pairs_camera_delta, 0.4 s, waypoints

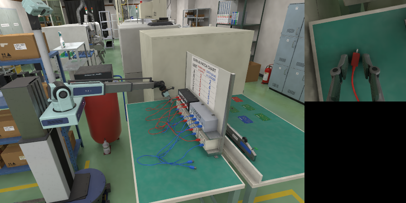R 204 -8 1914, 54 75 39, 4 44 -90, 30. Base. Camera 861, -4 -90 -44

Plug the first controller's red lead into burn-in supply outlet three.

position x=+0 y=+0 z=+0 rotation rx=-0.1 ry=+0.1 rz=-0.2 grip=-30 | base forward=+0 left=+0 turn_left=+0.0
